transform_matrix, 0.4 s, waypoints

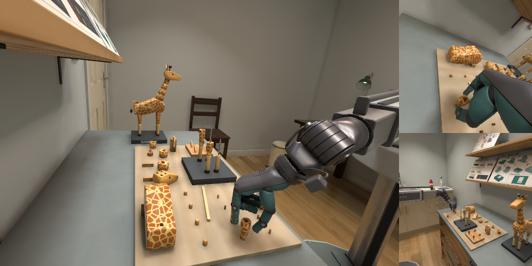R 627 370 53, 2 9 -100, 94 -33 -1, 13, tips 15 25 122, 15 70 123, 7 36 86, -9 31 79, -18 32 70. Camera 732 745 354, 4 -96 -28, -99 -7 10
matrix: 0.333 0.943 0.025 0.627 0.938 -0.334 0.093 0.370 0.096 -0.008 -0.995 0.053; gripper: 0.013; thumb: 0.015 0.025 0.122; index: 0.015 0.070 0.123; middle: 0.007 0.036 0.086; ring: -0.009 0.031 0.079; little: -0.018 0.032 0.070

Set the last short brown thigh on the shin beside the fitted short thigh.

gripper: 0.004; thumb: 0.015 0.030 0.122; index: 0.016 0.064 0.123; middle: 0.007 0.036 0.085; ring: -0.009 0.031 0.078; little: -0.018 0.033 0.071
